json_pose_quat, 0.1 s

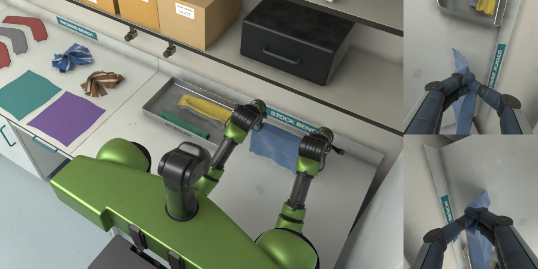R 711 -122 259, 41 1 -91, -91 3 -41, 0, tips 0 -4 144, 12 0 145, -12 4 147. L 704 131 259, 41 1 -91, 91 7 41, 0, tips 0 4 142, 12 -2 143, -12 -7 145. Base. Camera -272 -265 1437, 52 36 -77, 56 -83 -1
{"right": {"position": [0.711, -0.122, 0.259], "rotation": [0.154, -0.681, 0.702, -0.142], "gripper": 0.000, "thumb": [0.000, -0.004, 0.144], "index": [0.012, 0.000, 0.145], "middle": [-0.012, 0.004, 0.147]}, "left": {"position": [0.704, 0.131, 0.259], "rotation": [0.150, 0.665, 0.717, 0.148], "gripper": 0.000, "thumb": [0.000, 0.004, 0.142], "index": [0.012, -0.002, 0.143], "middle": [-0.012, -0.007, 0.145]}, "base": [0.000, 0.000, 0.000]}

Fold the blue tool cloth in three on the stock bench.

{"right": {"position": [0.691, -0.123, 0.239], "rotation": [0.147, -0.682, 0.703, -0.135], "thumb": [0.000, 0.015, 0.133], "index": [0.012, -0.013, 0.138], "middle": [-0.012, -0.013, 0.138]}, "left": {"position": [0.685, 0.132, 0.237], "rotation": [0.144, 0.668, 0.716, 0.141], "thumb": [0.000, -0.009, 0.135], "index": [0.012, 0.006, 0.140], "middle": [-0.012, 0.006, 0.139]}}
